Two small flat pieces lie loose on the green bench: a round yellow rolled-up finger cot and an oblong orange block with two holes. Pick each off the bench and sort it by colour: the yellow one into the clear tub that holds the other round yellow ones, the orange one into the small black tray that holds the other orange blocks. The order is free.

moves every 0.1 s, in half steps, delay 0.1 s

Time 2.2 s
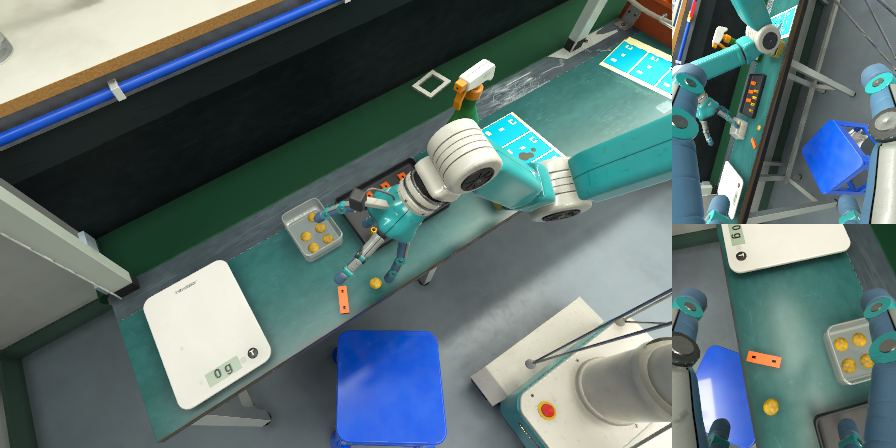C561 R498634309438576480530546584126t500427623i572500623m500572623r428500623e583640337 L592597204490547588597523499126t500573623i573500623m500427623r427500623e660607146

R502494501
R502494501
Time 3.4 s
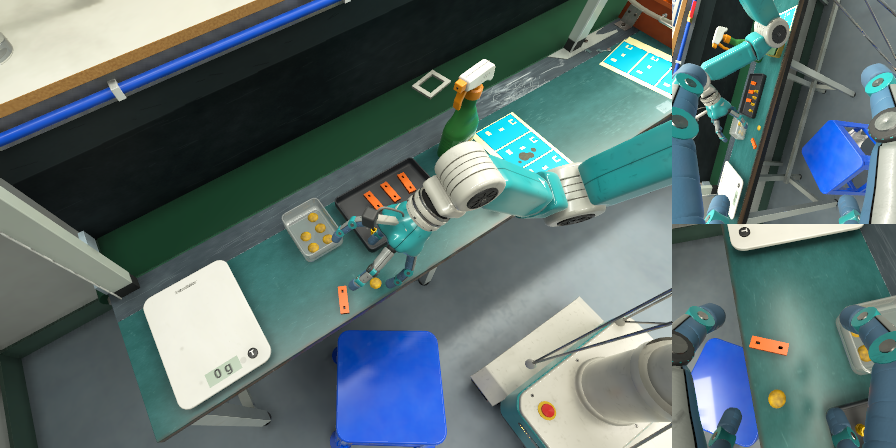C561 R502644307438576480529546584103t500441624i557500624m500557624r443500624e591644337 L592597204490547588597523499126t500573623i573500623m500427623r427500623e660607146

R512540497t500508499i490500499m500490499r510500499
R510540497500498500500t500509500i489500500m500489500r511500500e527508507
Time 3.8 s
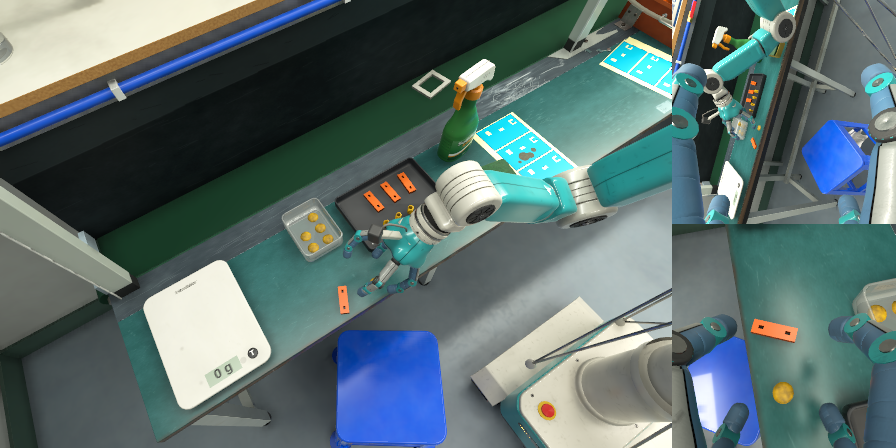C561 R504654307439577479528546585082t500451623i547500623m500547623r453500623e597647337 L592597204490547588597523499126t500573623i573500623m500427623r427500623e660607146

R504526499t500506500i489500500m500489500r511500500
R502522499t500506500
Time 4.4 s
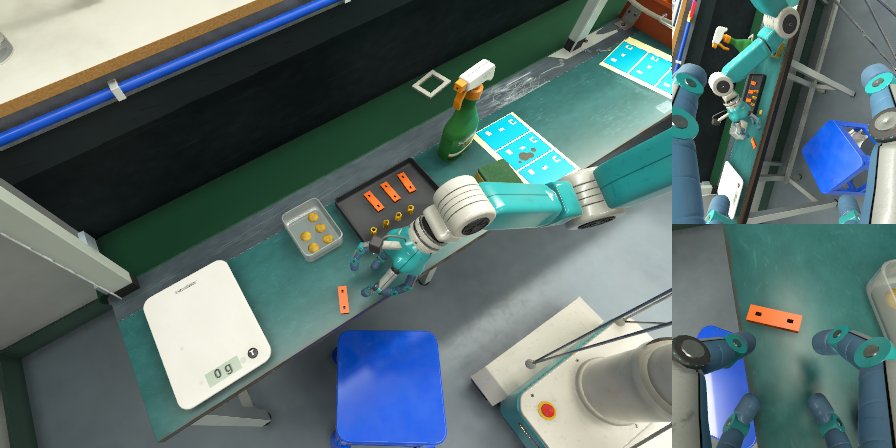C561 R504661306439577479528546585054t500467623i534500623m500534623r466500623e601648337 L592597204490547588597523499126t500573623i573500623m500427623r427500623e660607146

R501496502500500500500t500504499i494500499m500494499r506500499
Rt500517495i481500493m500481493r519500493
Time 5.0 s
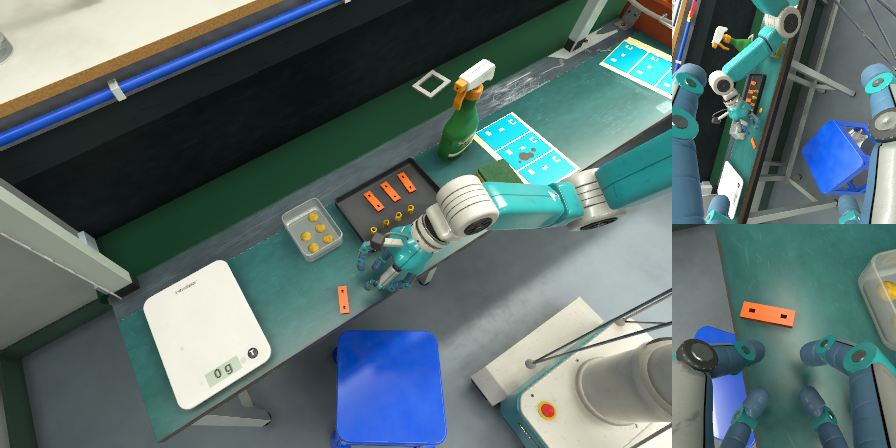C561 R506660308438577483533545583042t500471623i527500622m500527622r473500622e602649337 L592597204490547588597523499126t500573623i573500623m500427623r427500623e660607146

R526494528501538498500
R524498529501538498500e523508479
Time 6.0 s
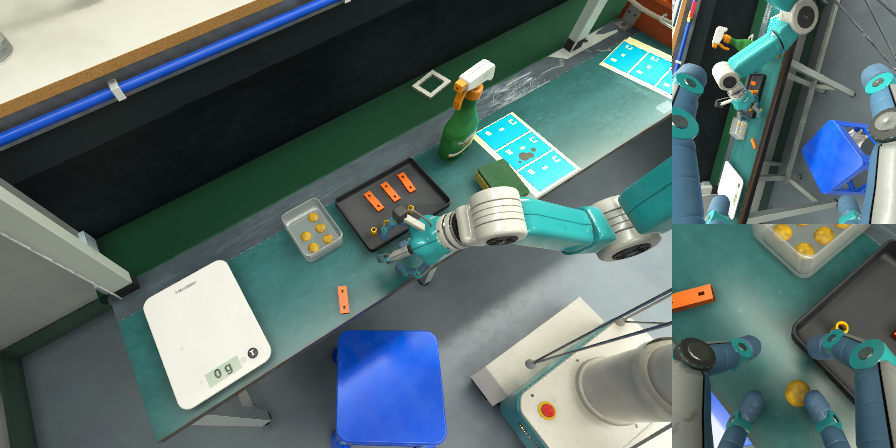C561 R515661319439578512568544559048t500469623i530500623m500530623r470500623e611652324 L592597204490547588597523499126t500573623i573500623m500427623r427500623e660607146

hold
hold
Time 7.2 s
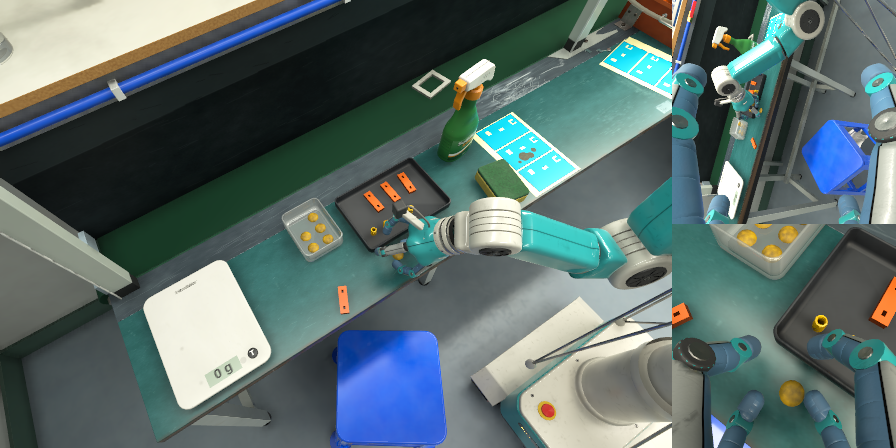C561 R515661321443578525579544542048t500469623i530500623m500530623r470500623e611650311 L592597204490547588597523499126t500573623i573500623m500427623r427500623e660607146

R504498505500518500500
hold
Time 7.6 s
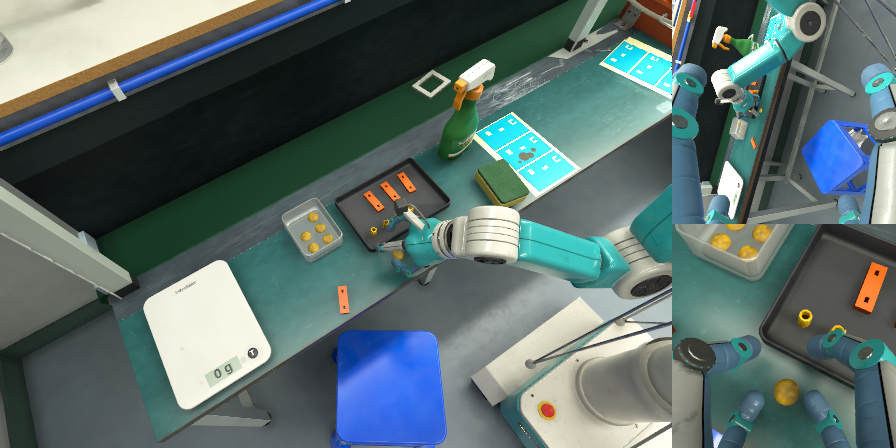C561 R516661322447579531584544533048t500469623i530500623m500530623r470500623e610649307 L592597204490547588597523499126t500573623i573500623m500427623r427500623e660607146

R501498502
R503502503
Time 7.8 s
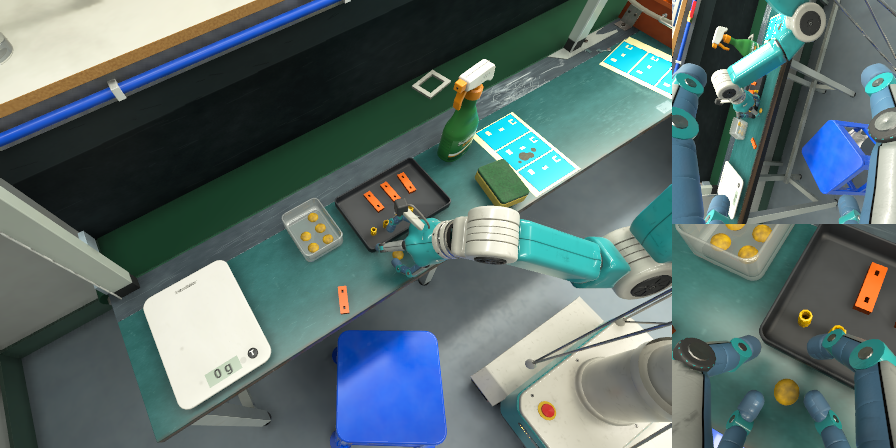C561 R516661322446578531584544533048t500469623i530500623m500530623r470500623e610649307 L592597204490547588597523499126t500573623i573500623m500427623r427500623e660607146

R504506505502500501500
R503508503
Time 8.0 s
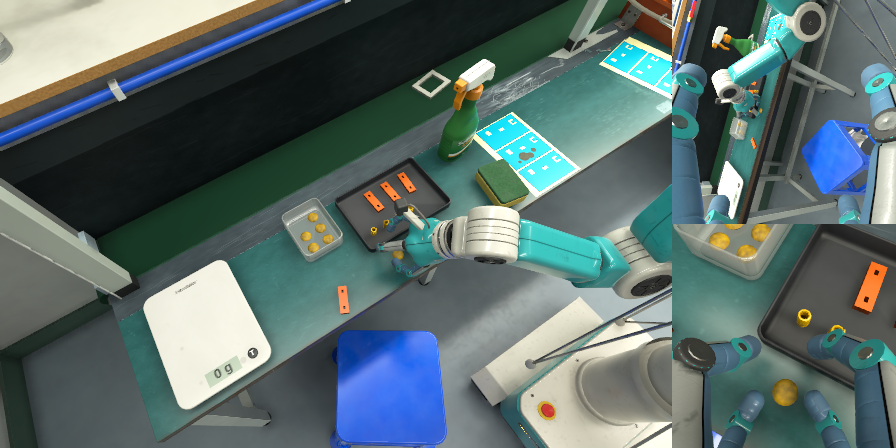C561 R516662322446578531584544533048t500469623i530500623m500530623r470500623e611649307 L592597204490547588597523499126t500573623i573500623m500427623r427500623e660607146

R502508501500500500500
R502508501
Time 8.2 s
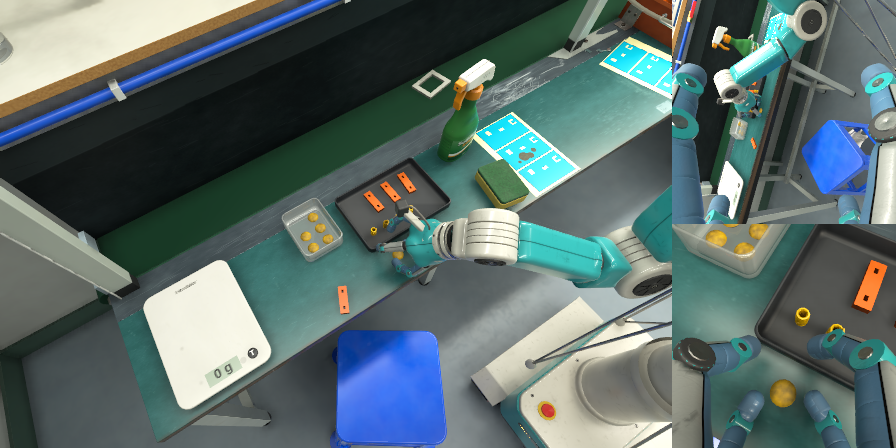C561 R516663323446578532583544533048t500469623i530500623m500530623r470500623e612649307 L592597204490547588597523499126t500573623i573500623m500427623r427500623e660607146

R501508502
R500510500
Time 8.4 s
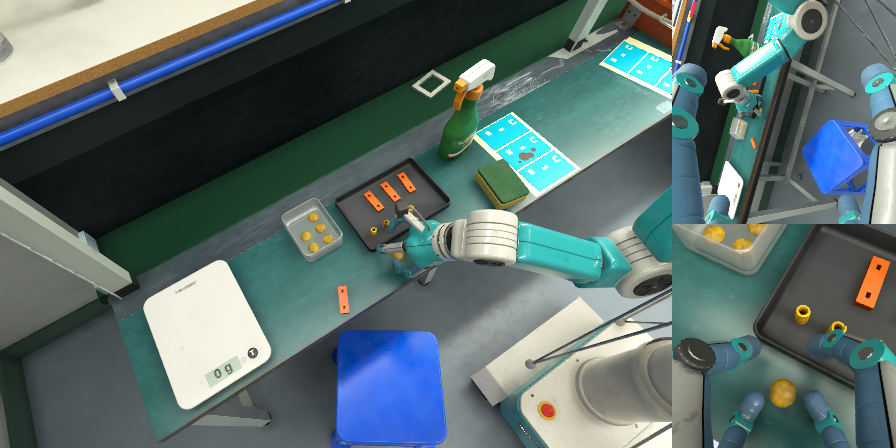C561 R516664323446578532584544533048t500469623i530500623m500530623r470500623e612649307 L592597204490547588597523499126t500573623i573500623m500427623r427500623e660607146

R500510500
R500498500
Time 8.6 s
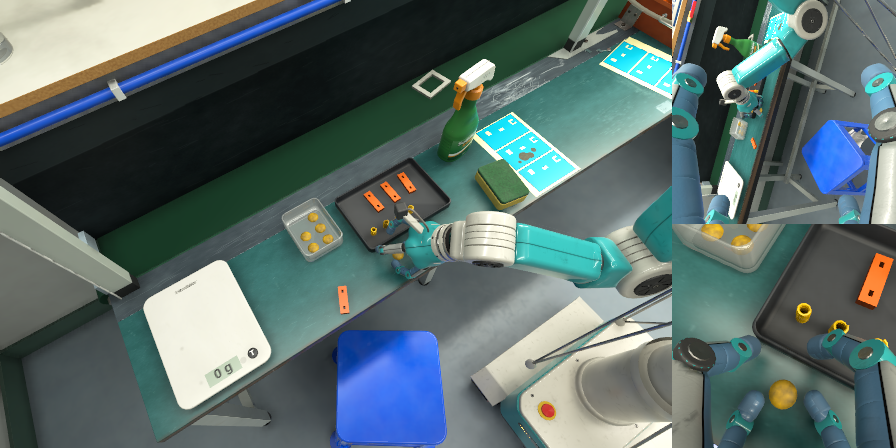C561 R516665323446578532583544533047t500469623i530500623m500530623r470500623e612649307 L592597204490547588597523499126t500573623i573500623m500427623r427500623e660607146

hold
hold
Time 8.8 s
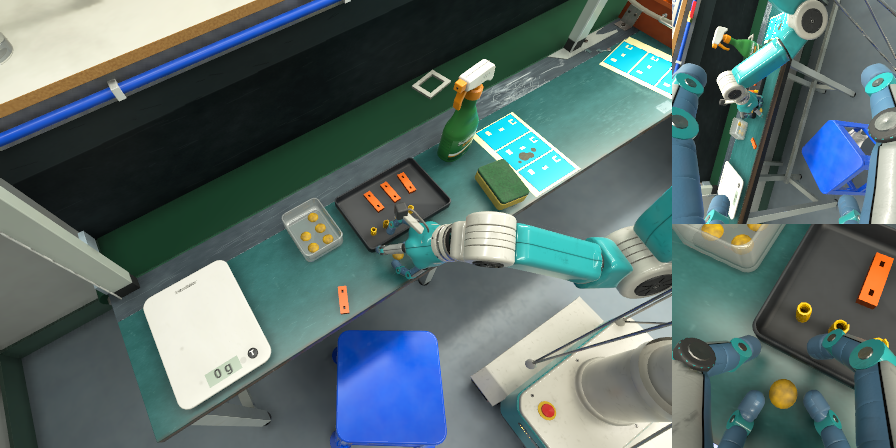C561 R516665323446578532584544533047t500469623i530500623m500530623r470500623e612649307 L592597204490547588597523499126t500573623i573500623m500427623r427500623e660607146

R502496501
hold
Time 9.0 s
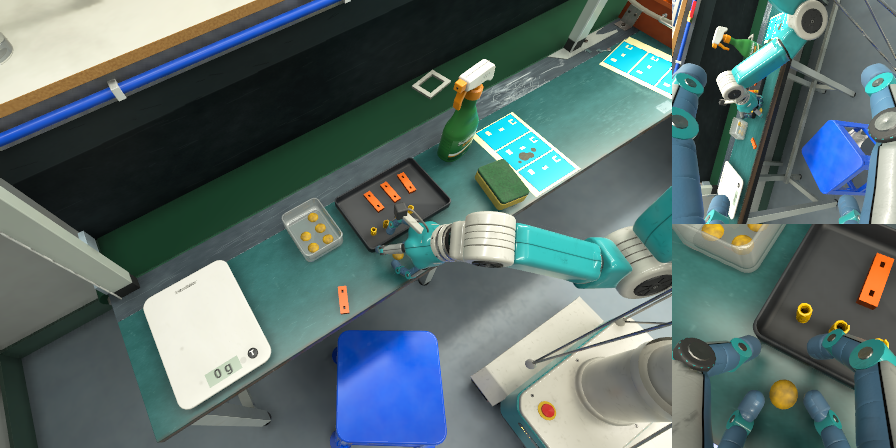C561 R516665323446578532584544533047t500469623i530500623m500530623r470500623e612649307 L592597204490547588597523499126t500573623i573500623m500427623r427500623e660607146

hold
R502502499t500502500i499500500m500499500r501500500
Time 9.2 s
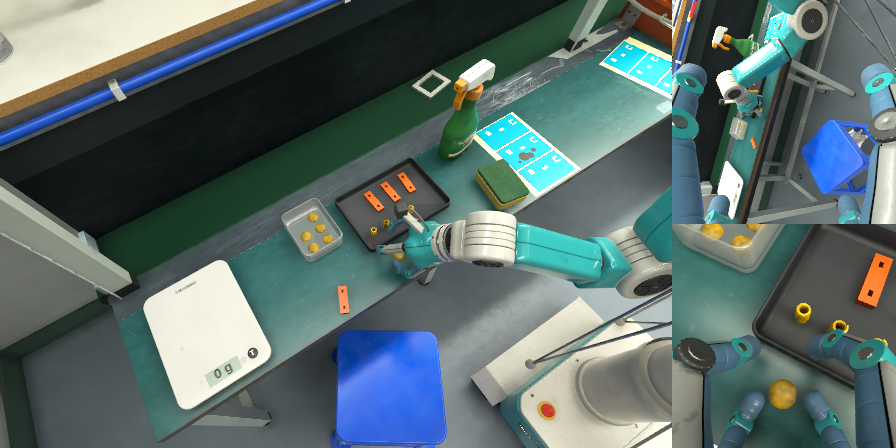C561 R516665323446578532584544533047t500469623i530500623m500530623r470500623e612649307 L592597204490547588597523499126t500573623i573500623m500427623r427500623e660607146

R502504499t500510500i490500500m500491500r510500500
R500504500t500512500i489500500m500489500r511500500
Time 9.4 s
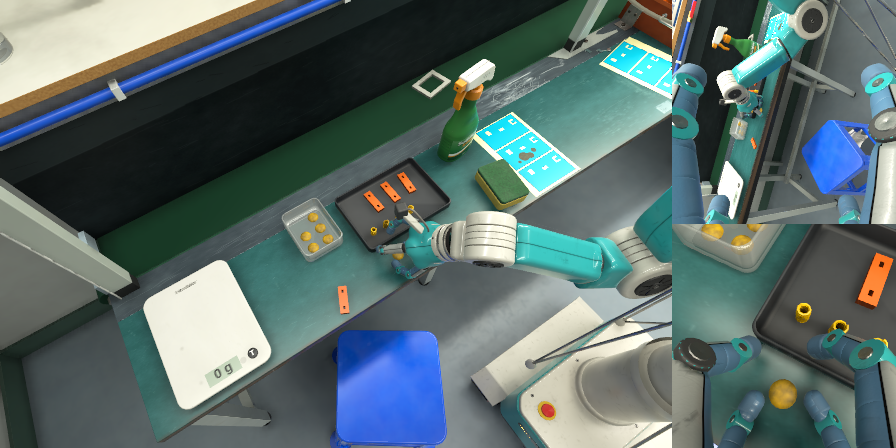C561 R516665323446578532583544533046t500471623i530500623m500530623r470500623e612649307 L592597204490547588597523499126t500573623i573500623m500427623r427500623e660607146

Rt500512500i488500500m500489500r511500500
R501500502t500505500i495500500r505500500
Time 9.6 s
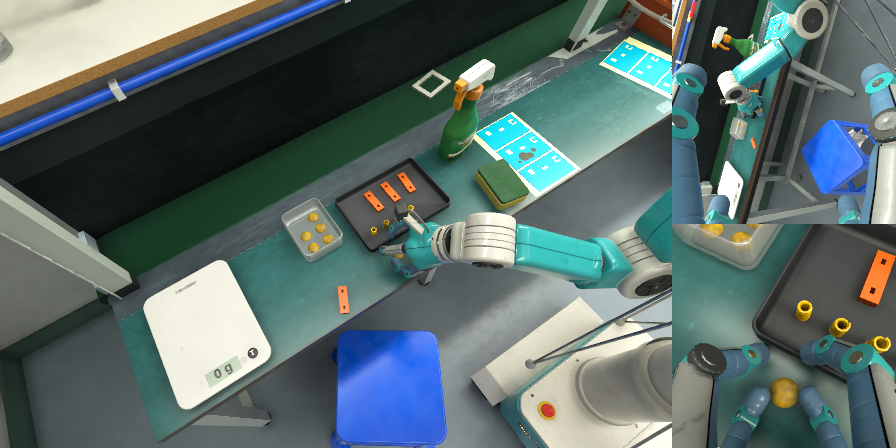C561 R516666323446578532584544533030t500479623i523500623m500523623r477500623e613650307 L592597204490547588597523499126t500573623i573500623m500427623r427500623e660607146

Rt500504500i494500500m500501500r499500500
Rt500501500i497500499m500497499r503500499
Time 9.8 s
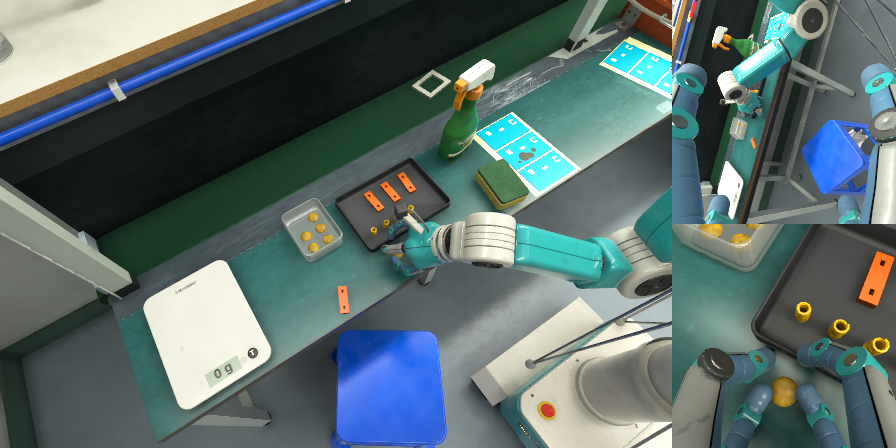C561 R516666323446578532583544533025t500483623i522500624m500522624r478500624e613650307 L592597204490547588597523499126t500573623i573500623m500427623r427500623e660607146

Rt500503498i493500497m500493497r507500497
hold
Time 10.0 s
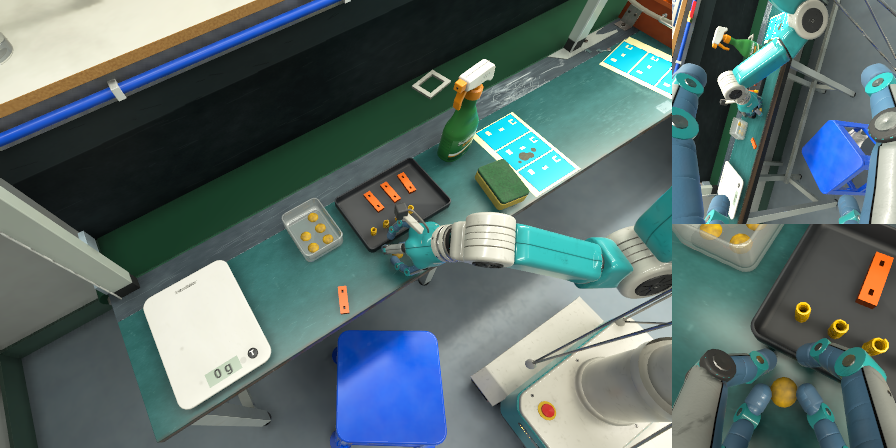C561 R516666323446578532583544533025t500484623i521500624m500522624r478500624e613650307 L592597204490547588597523499126t500573623i573500623m500427623r427500623e660607146

R502498499t500502499
R501478498498494499500r506500498
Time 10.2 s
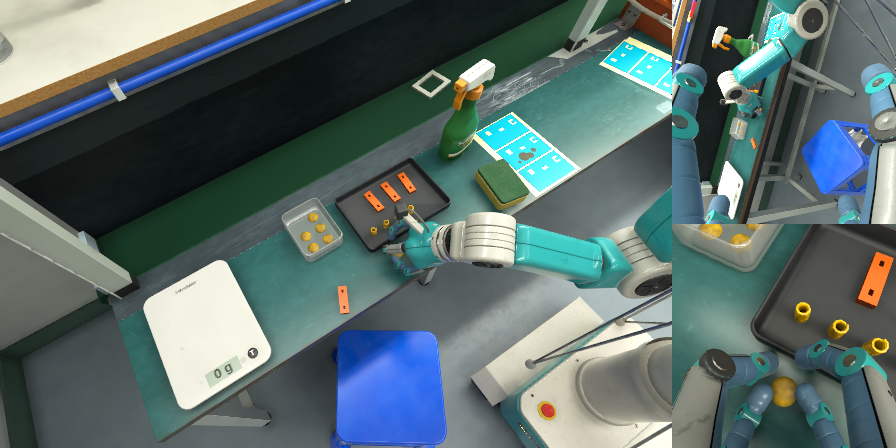C561 R516666323446578532583544533021t500486622i520500623m500520623r479500623e613650307 L592597204490547588597523499126t500573623i573500623m500427623r427500623e660607146

R499450498497488497500
R490426503499478496500
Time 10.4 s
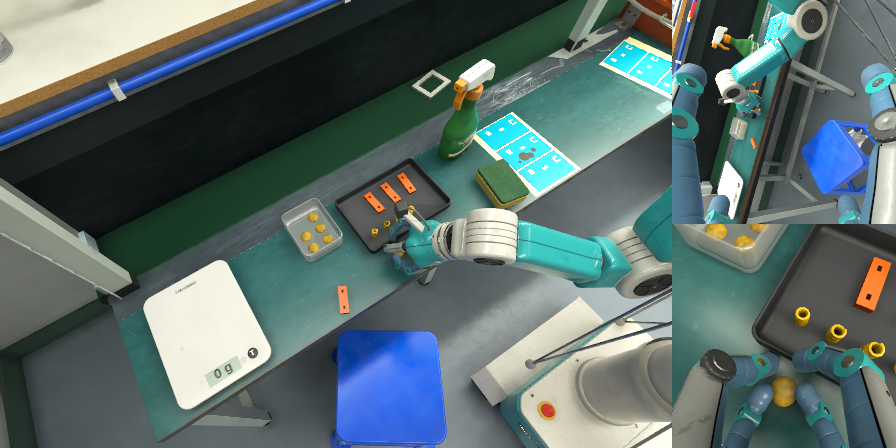C561 R516663322446579530583544535021t500486622i516500622m500520623r480500623e612649307 L592597204490547588597523499126t500573623i573500623m500427623r427500623e660607146

R481418505501468496500i499500500e443494528
R469424508501464496500e433490537
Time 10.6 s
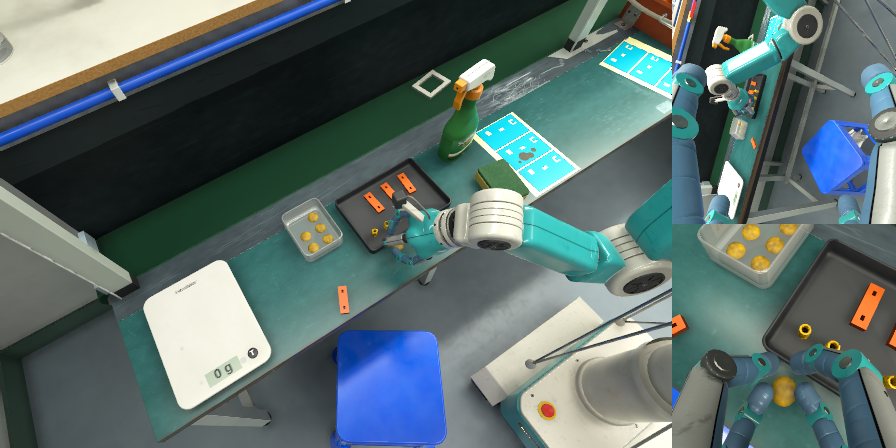C561 R515655323445580524580542543020t500486622i515500621m500520623r480500623e608649308 L592597204490547588597523499126t500573623i573500623m500427623r427500623e660607146

R459434511499462496500e429482536
R453446511499462496500e429478536
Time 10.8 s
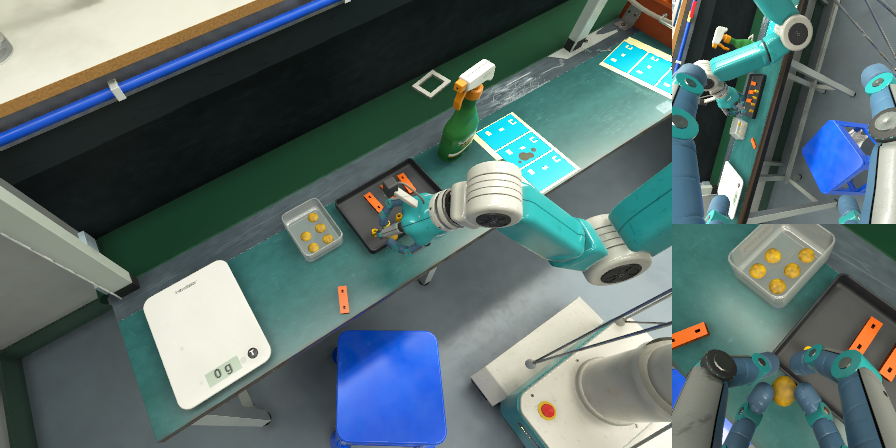C561 R511647324443580517574541554020t500486622i515500621m500520623r480500623e601648312 L592597204490547588597523499126t500573623i573500623m500427623r427500623e660607146

R447456512501462496500
R442468514501464496500
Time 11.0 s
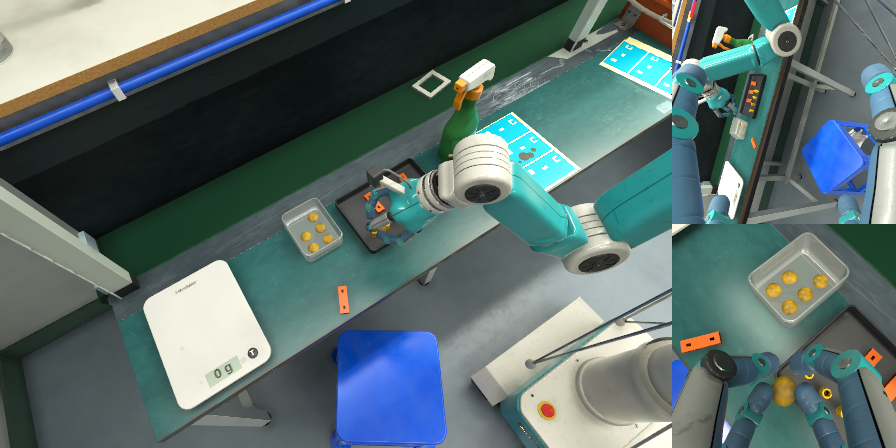C561 R505642324442581508566540564020t500486622i515500621m500520623r480500623e593645316 L592597204490547588597523499126t500573623i573500623m500427623r427500623e660607146

R440478514499464496500
R438490515499462496500
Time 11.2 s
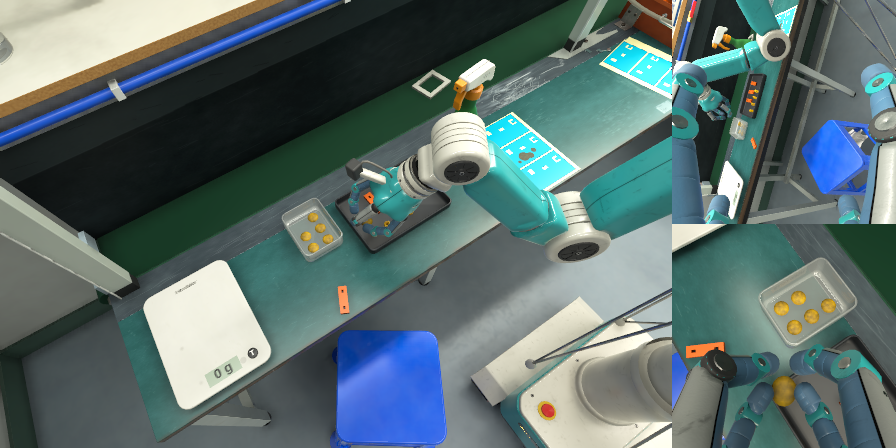C561 R499639326443582501557539572020t500486622i515500621m500520623r480500623e586642320 L592597204490547588597523499126t500573623i573500623m500427623r427500623e660607146

R435500514499462496500
R435512514501464496500
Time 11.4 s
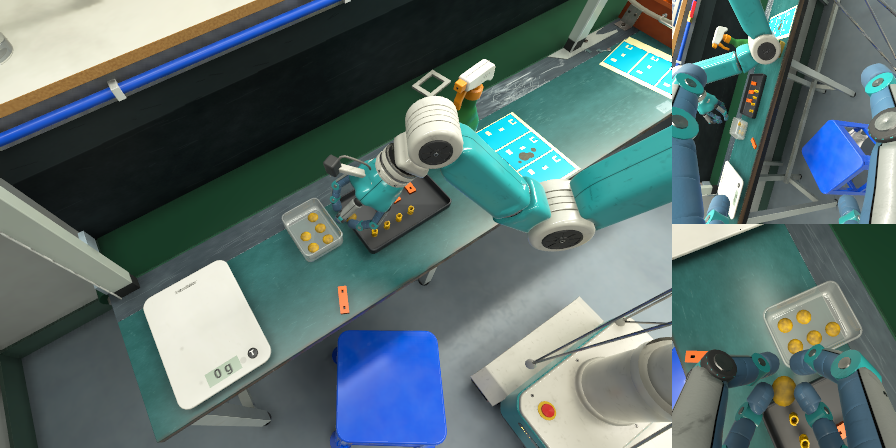C561 R492639327445583492547538580020t500486622i515500621m500520623r480500623e579639324 L592597204490547588597523499126t500573623i573500623m500427623r427500623e660607146

R438524515501464498500
R444542513499464498500
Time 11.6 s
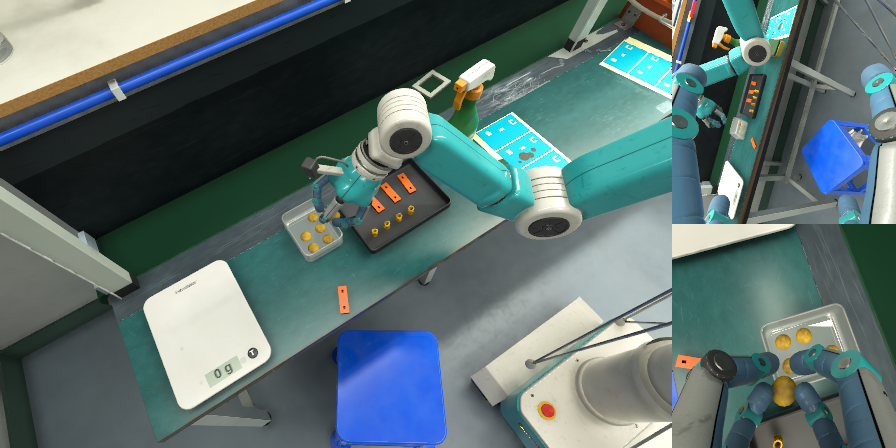C561 R485641328449584485536537585020t500486622i515500621m500520623r480500623e574635327 L592597204490547588597523499126t500573623i573500623m500427623r427500623e660607146

R453558511499466496500
R471558508499472498500
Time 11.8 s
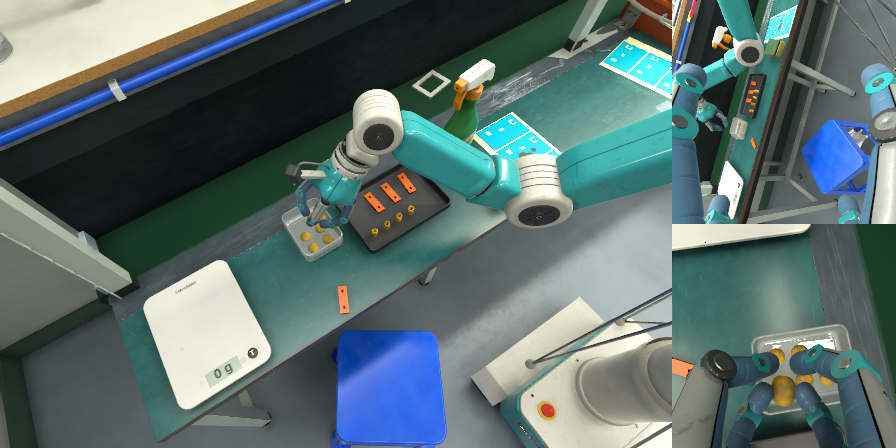C561 R479646329452585478525537589020t500486622i515500621m500520623r480500623e570631331 L592597204490547588597523499126t500573623i573500623m500427623r427500623e660607146

R487546506500480500500
R497528503500490500500
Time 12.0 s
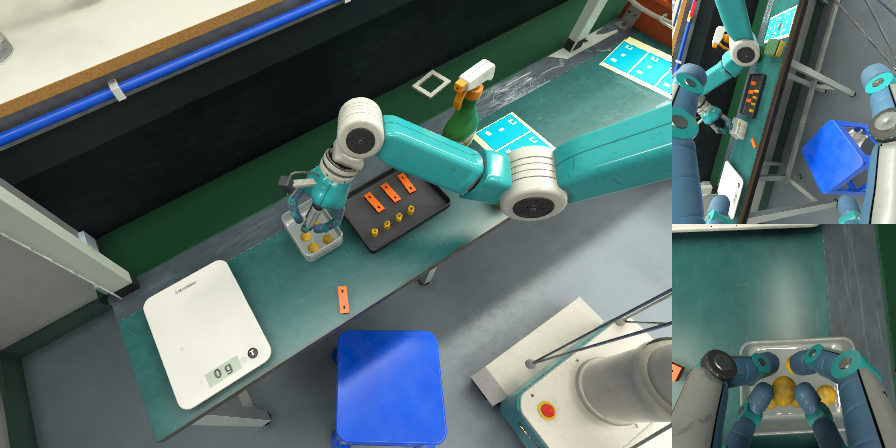C561 R476653330455585473516537591020t500486622i515500621m500520623r480500623e568629333 L592597204490547588597523499126t500573623i573500623m500427623r427500623e660607146

R501508502
hold
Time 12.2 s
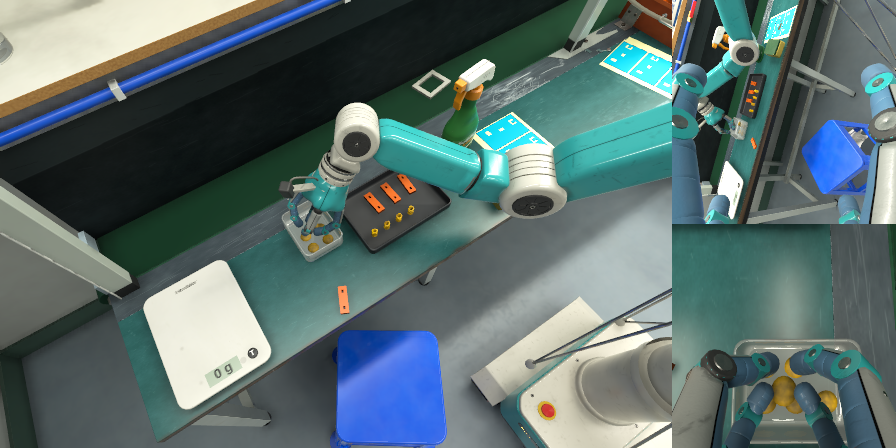C561 R476655330456585472514537592020t500486622i515500621m500520623r480500623e568628334 L592597204490547588597523499126t500573623i573500623m500427623r427500623e660607146

hold
hold
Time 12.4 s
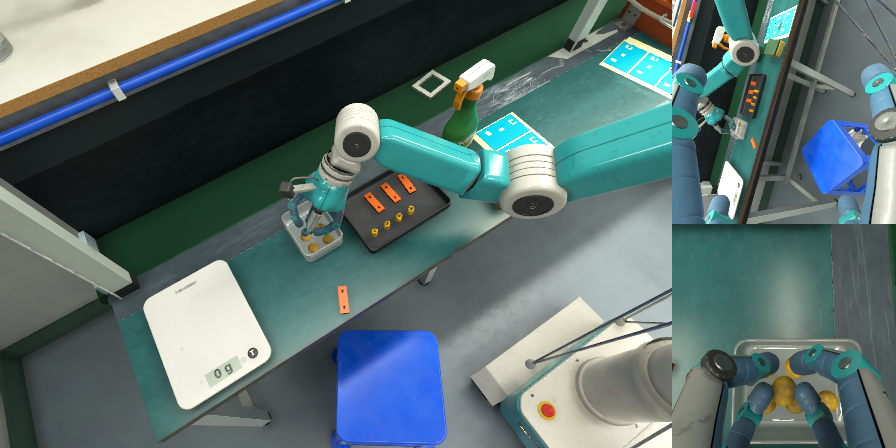C561 R476655330456585472514537592020t500486622i515500621m500520623r480500623e568629334 L592597204490547588597523499126t500573623i573500623m500427623r427500623e660607146

hold
hold
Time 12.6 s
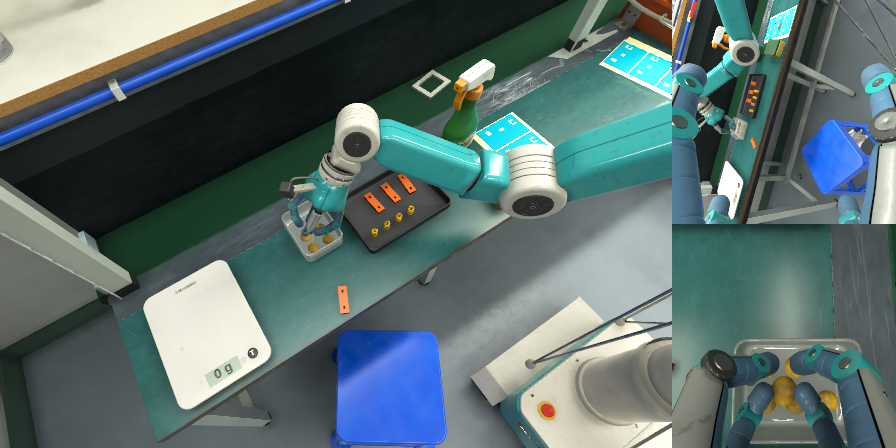C561 R476655330456585472514537592020t500486622i515500621m500520623r480500623e568629334 L592597204490547588597523499126t500573623i573500623m500427623r427500623e660607146

hold
hold
hold
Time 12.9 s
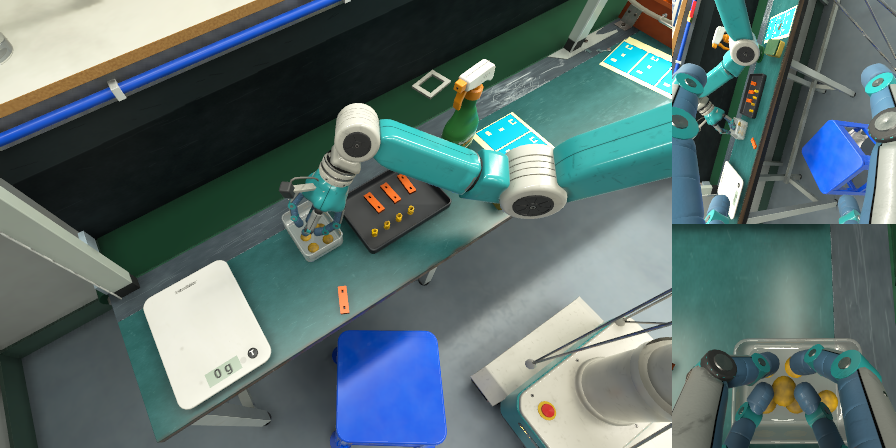C561 R476655330456585472514537592020t500486622i515500621m500520623r480500623e568629334 L592597204490547588597523499126t500573623i573500623m500427623r427500623e660607146

hold
R500512500
R499526498
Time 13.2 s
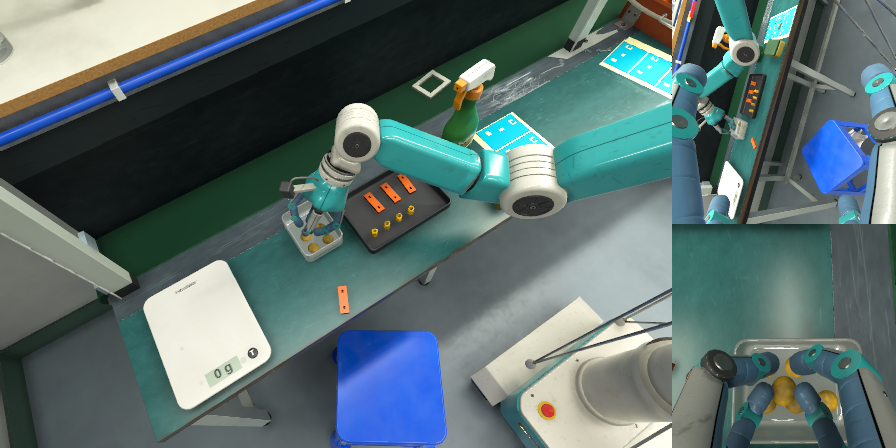C561 R476655330456585472514537592020t500486622i515500621m500520623r480500623e568629334 L592597204490547588597523499126t500573623i573500623m500427623r427500623e660607146

R499530498
R500524500
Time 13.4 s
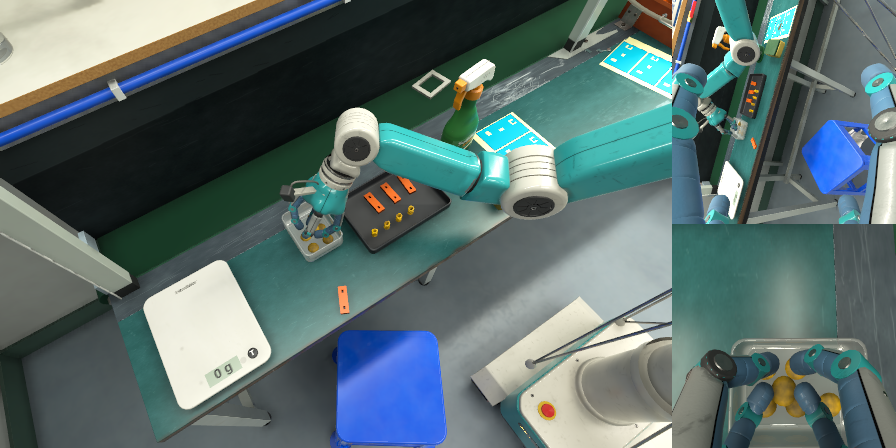C561 R476658330456585472514537592020t500486622i515500621m500520623r480500623e569629333 L592597204490547588597523499126t500573623i573500623m500427623r427500623e660607146

Rt500497500i503500500m500498499r502500499
R502502499t500492501i508500501m500503500r497500500
